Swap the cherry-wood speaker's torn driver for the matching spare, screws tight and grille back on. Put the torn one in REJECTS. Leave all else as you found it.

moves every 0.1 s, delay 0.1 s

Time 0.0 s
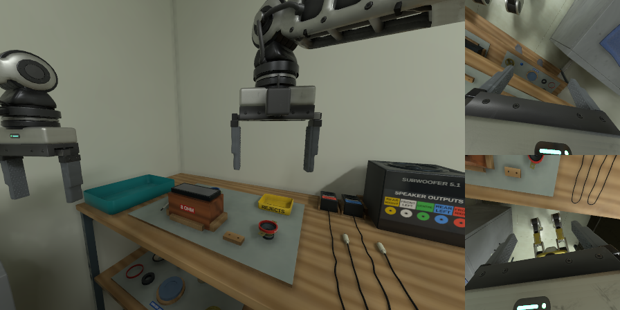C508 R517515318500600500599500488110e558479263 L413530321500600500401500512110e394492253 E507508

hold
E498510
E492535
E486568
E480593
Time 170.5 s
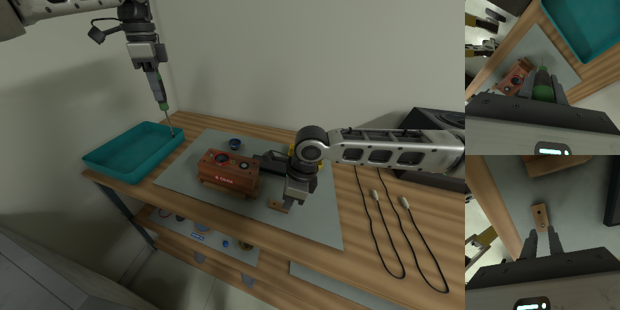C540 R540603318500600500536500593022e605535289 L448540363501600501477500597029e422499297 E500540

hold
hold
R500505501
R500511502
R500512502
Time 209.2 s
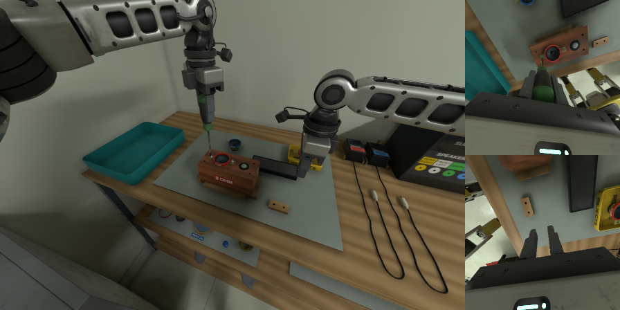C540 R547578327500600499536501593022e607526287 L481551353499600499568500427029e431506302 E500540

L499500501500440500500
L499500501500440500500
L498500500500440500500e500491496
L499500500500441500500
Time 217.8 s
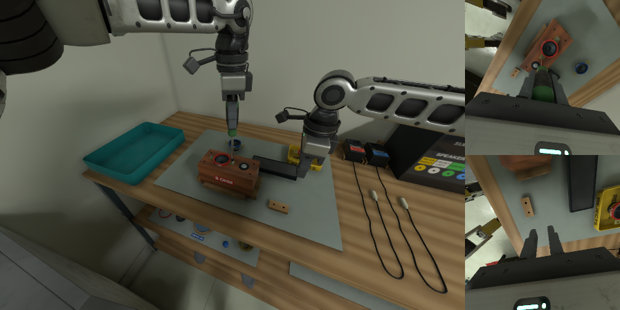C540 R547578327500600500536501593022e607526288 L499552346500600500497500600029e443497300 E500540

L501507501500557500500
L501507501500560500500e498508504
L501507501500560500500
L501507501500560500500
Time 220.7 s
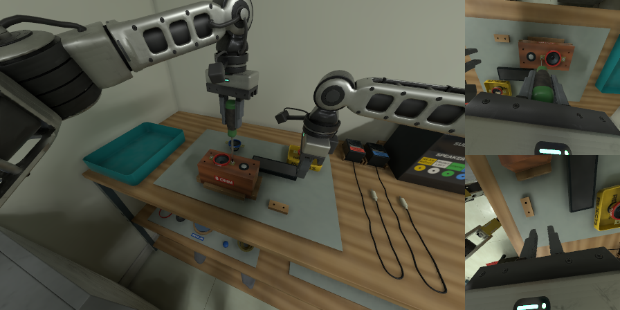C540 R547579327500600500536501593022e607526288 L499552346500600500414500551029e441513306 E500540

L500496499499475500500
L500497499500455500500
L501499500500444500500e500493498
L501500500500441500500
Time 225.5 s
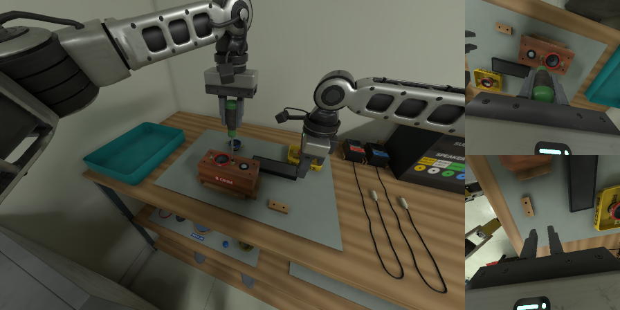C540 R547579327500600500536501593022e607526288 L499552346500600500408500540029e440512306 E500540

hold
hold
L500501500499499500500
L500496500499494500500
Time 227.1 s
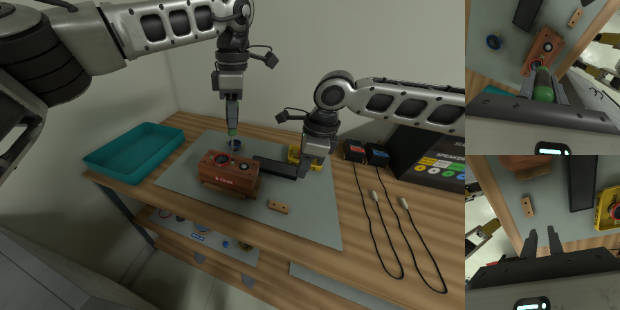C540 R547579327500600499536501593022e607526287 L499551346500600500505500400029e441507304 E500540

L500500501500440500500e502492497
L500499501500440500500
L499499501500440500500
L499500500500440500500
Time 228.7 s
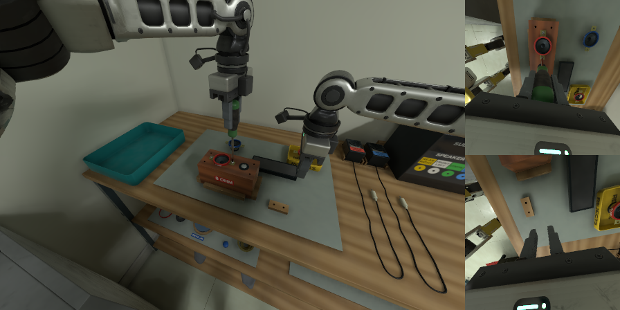C540 R547579327500600500536501593022e607526288 L499552346500600501561500579029e443499301 E500540

L501506500500561500500
L501506501500561500500
L501506500500561500500
L501506500500561500500
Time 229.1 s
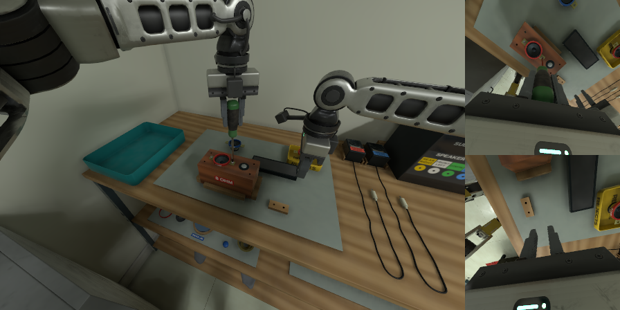C540 R547579327500600499536501593022e607526288 L499552346500600501599500513029e442503303 E500540

L500506500500561500500
L500506500499561500500e498507502
L500506500499561500500
L500506500500561500500
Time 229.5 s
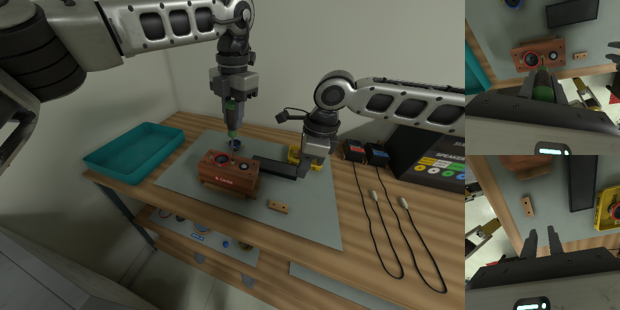C540 R547579327500600500536501593022e607526288 L499552346500600501564501423029e441506304 E500540

L500506500499561500500
L499506500499561500500
L499506499500562500500
L499506499500562500500
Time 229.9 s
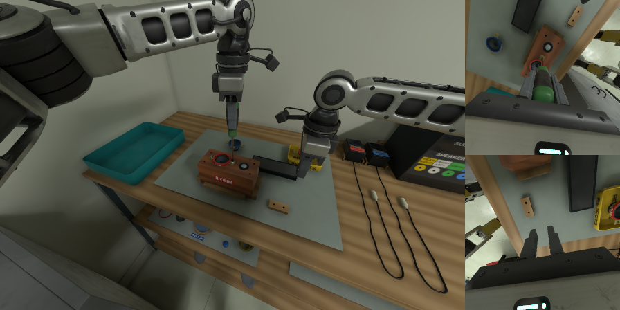C540 R547578327500600500536501593022e607526288 L499552346500600500479500402029e441508305 E500540

L499506500499561500500
L499506501499561500500
L499506500499561500500
L499507500499561500500
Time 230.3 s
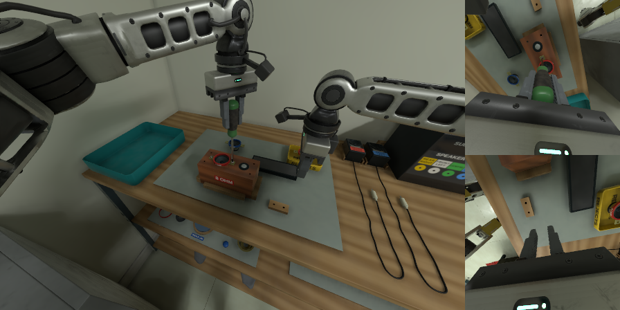C540 R547578327500600500536501593022e607526288 L499552345500600501410500456029e440511305 E500540

L500507500499561500500e500504501
L500506501499557501500
L500506500499536501500
L500506500499514500500
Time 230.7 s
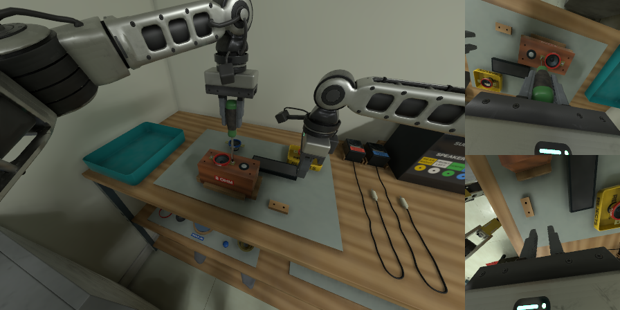C540 R547578327500600500536501593022e607526288 L499552346500600500409500540029e441512306 E500540

hold
hold
L500501500499499500500
L500496500499494500500
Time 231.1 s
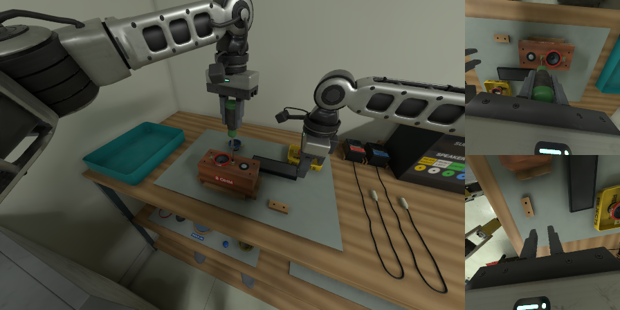C540 R547578327500600500536501593022e607526288 L499552346500600501414500551029e441512306 E500540

L500495500499475500500
L500497499500455500500
L500500499500445500500
L500500500500441500500
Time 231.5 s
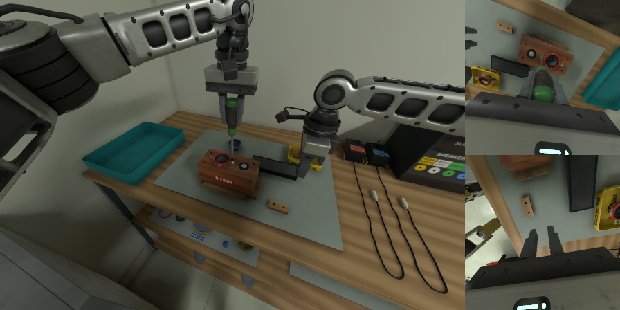C540 R547578327500600499536501593022e607526287 L499551345500600500404500526029e441511305 E500540

L501500500500440500500
L501500500500440500500
L501499500500441499500
L501499501500441499500
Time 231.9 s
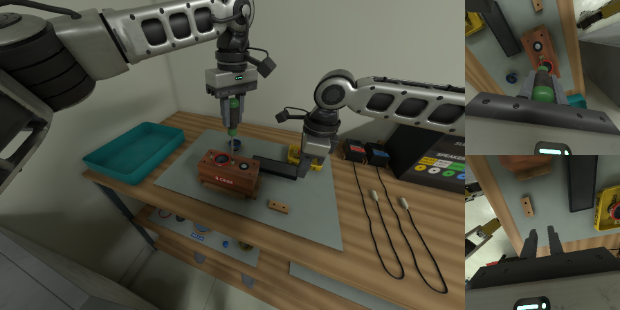C540 R547578327500600499536501593022e607526287 L499551345500600500425500434029e441509305 E500540

L500500501500440500500
L500500501499440500500e502492498
L500500501500440500500
L501500500500440500500
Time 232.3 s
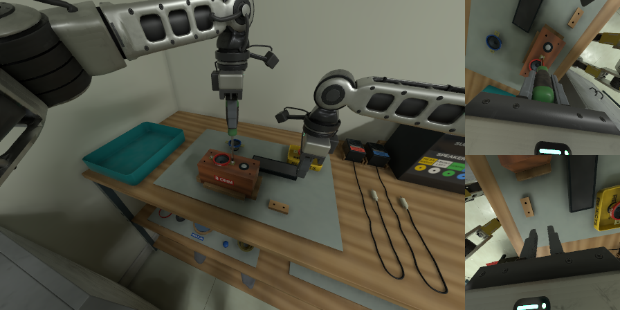C540 R547578327500600499536501593022e607526287 L499551346500600500505500400029e441507304 E500540

L500500500500440500500
L500499501500440500500
L500499501500441500500
L499500500499441500500
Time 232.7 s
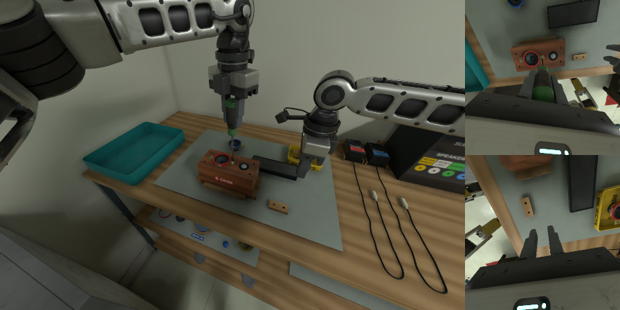C540 R547579327500600499536501593022e607526287 L499551346500600500581500442029e442505303 E500540

L499500500500440500500e501491496
L499500500500440500500
L500500500500440500500
L500500500500440500500
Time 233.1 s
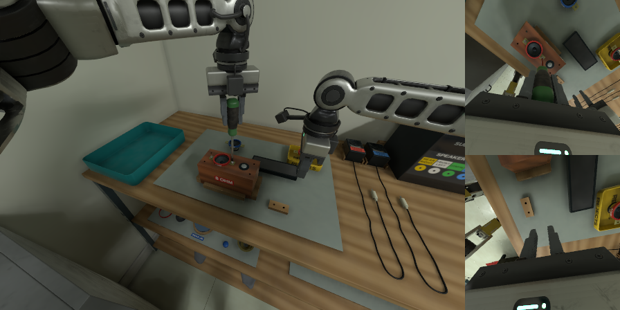C540 R547579327500600499536501593022e607526287 L499551346500600501596500527029e442501302 E500540

L499499500500441500500
L499500499500445499500
L499505500499465500500
L499509500499491500500
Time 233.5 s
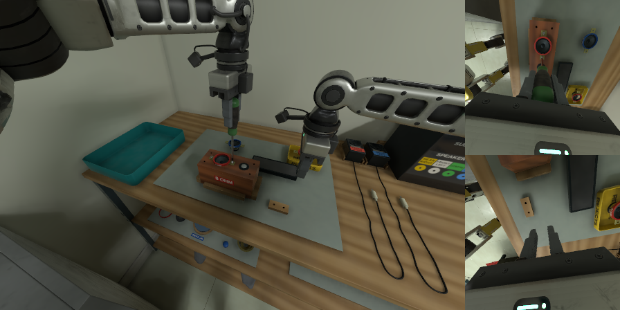C540 R547579327500600499536501593022e607526287 L499551346500600501541499591029e443498300 E500540

L501508500500523500500
L501507500500548500500
L501507501500558500500e499508504
L501506501500560500500
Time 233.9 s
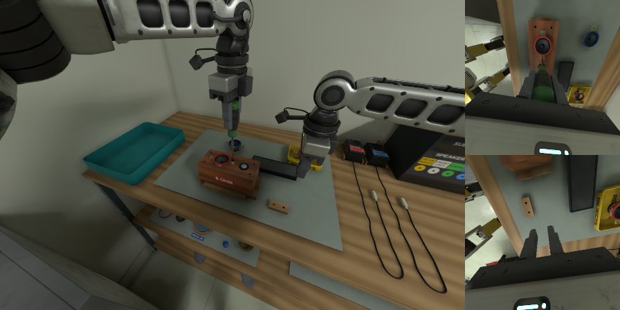C540 R547579327500600500536500593022e607526288 L499552346500600501553499585029e443500301 E500540

L501506500500561500500
L501506500500562500500
L501506500500561500500
L501506500500561500500
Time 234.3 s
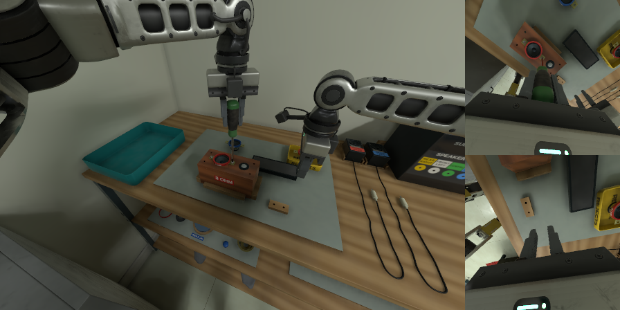C540 R547578327500600500536501593022e607526288 L499552346500600501599500513029e442503303 E500540

L500506500499561500500
L500506500499561500500
L500506500499561500500
L500506499500561500500
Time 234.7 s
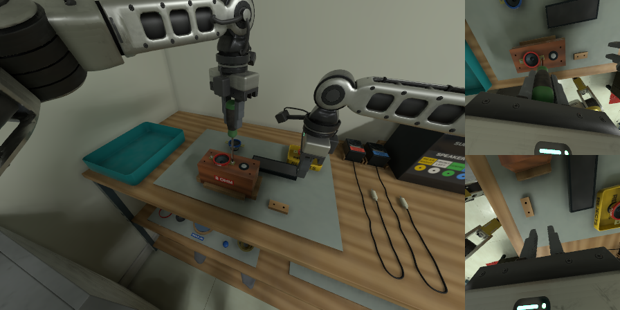C540 R547578327500600500536501593022e607526288 L499552346500600501563501423029e442506304 E500540

L499506499499561500500e497506502
L499506500499561500500e498506502
L499506500499561500500e498508502
L499506500499561500500e498508502
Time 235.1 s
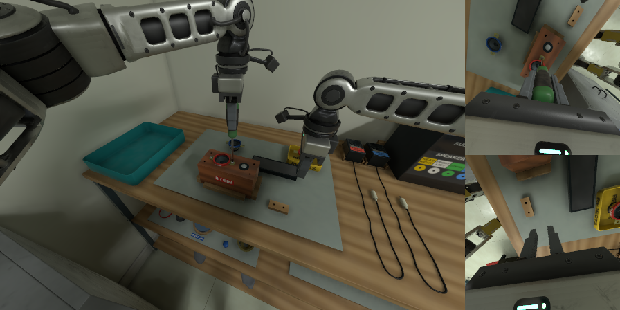C540 R547578327500600500536501593022e607526288 L499552346500600501490501401029e441508305 E500540

L499506500499561500500
L499506500499561500500
L499506500500561500500
L499506500500561500500
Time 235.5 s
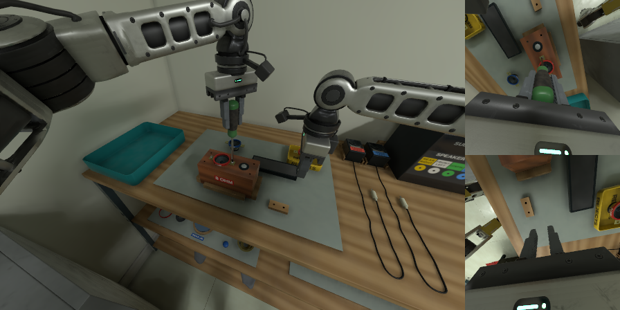C540 R547578327500600500536501593022e607526288 L499552346500600500410500456029e441510305 E500540

L499506500499561500500
L500506501499557501500
L500506500499537501500
hold
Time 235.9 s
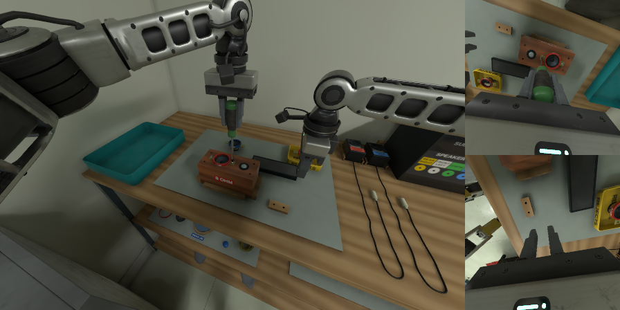C540 R547578327500600500536501593022e607526288 L499552346500600500408500540029e441512306 E500540

L499506500499503500500
hold
hold
L500501500499499500500
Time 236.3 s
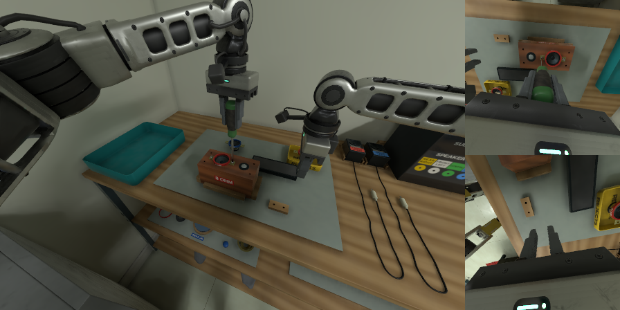C540 R547578327500600500536501593022e607526288 L499552346500600500414500551029e441513306 E500540

L500496500499494500500
L500495500499475500500
L500497499500455500500
L500499499500445500500
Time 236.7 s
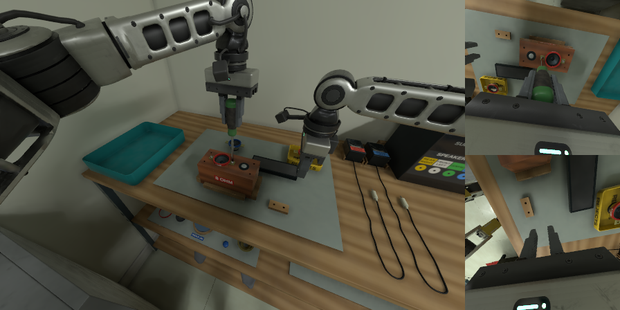C540 R547578327500600499536501593022e607526287 L499551345500600499406500535029e441512306 E500540

L501500500500442500500e500493498
L501500500500440500500
L501500500500440500500
L501499500500440500500
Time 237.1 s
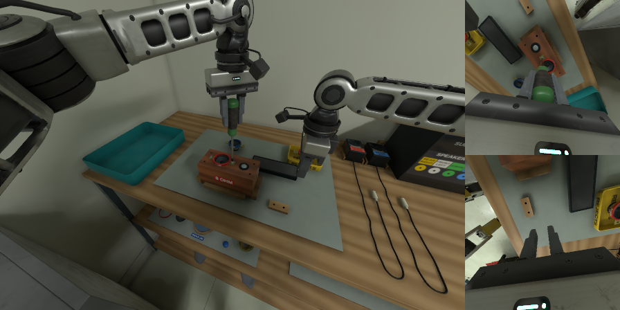C540 R547578327500600499536501593022e607526287 L499551345500600500407500463029e441510305 E500540

L500500501499440500500
L501500501500440500500
L500500501500441500500
L500499500500441500500
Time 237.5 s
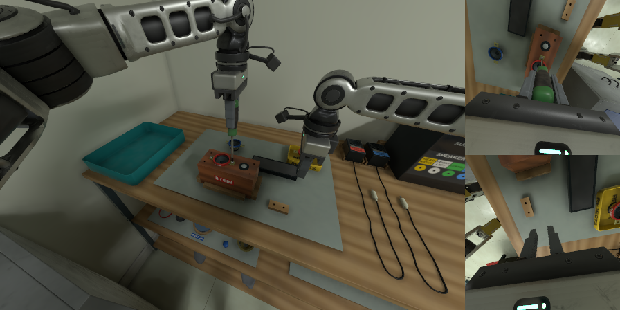C540 R547579327500600499536501593022e607526287 L499551345500600499472499404029e441508304 E500540

L500499500500440500500e500491496
L500500501500440500500
L500500501500440500500
L500500501500440500500
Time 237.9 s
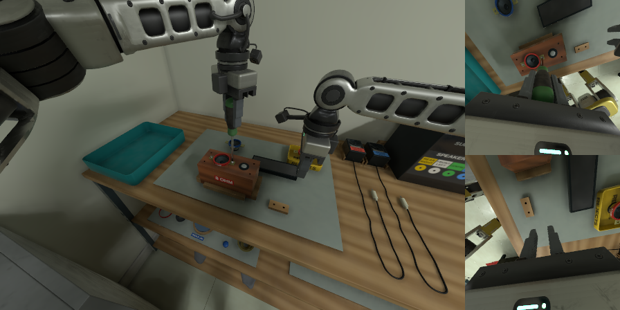C540 R547579327500600499536501593022e607526287 L499551346500600500566500425029e442505303 E500540

L500500501500441500500
L499500500500441500500
L499500500500440500500
L499499500500440500500e502490496
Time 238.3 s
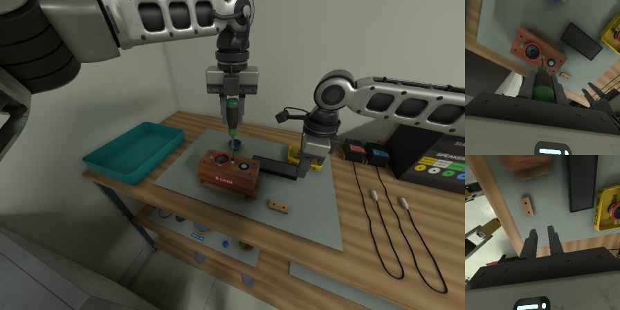C540 R547578327500600499536501593022e607526287 L499551346500600500600500505029e442502302 E500540

L500499500500440500500
L499500499500440500500
L499501499500445500500
L499505500499465499500
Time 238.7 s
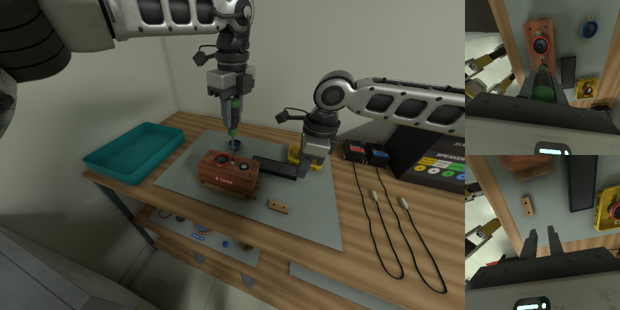C540 R547579327500600499536501593022e607526287 L499551346499600501558500581029e443499301 E500540

L500509500500491499500
L500507500500523500500
L501507501500548501500
L501507501499559501500
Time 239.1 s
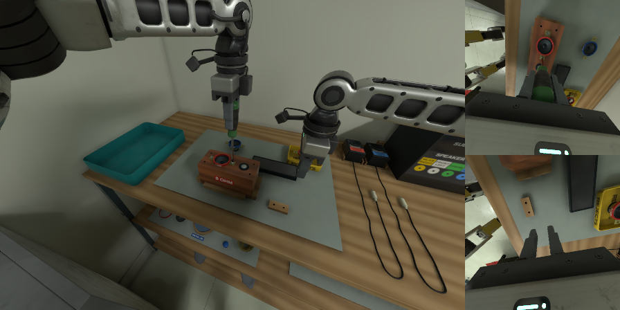C540 R547579327500600500536500593022e607526288 L499552346500600501544499590029e443499301 E500540

L501506501500561500500
L500506500500561500500
L500506500500561500500e498507503
L501506500500561500500
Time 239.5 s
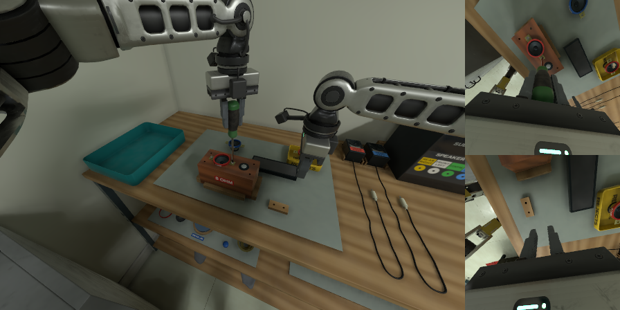C540 R547579327500600500536501593022e607526288 L499553346500600501597500523029e442503303 E500540

L501506500500561500500
L501506500500561500500
L500506500499561500500
L500506500499561500500
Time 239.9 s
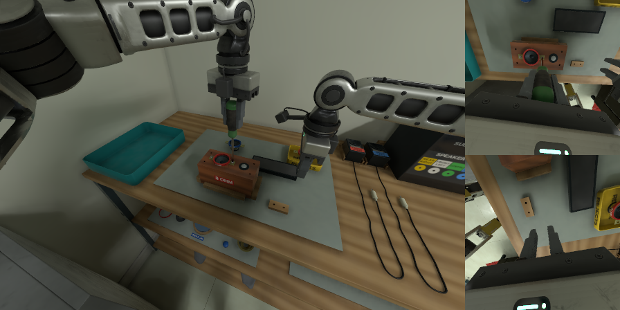C540 R547578327500600500536501593022e607526288 L499552346500600501579501439029e442505303 E500540

L500506500499561500500
L500506499500561500500
L499506499499561500500
L499506500499561500500
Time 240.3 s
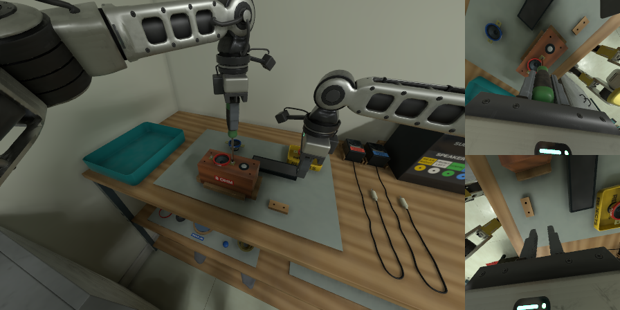C540 R547578327500600500536501593022e607526288 L499552346500600501512501401029e441508305 E500540

L499506500499561500500
L499506500499561500500e498505501
L499506500499561500500
L499506500499561500500
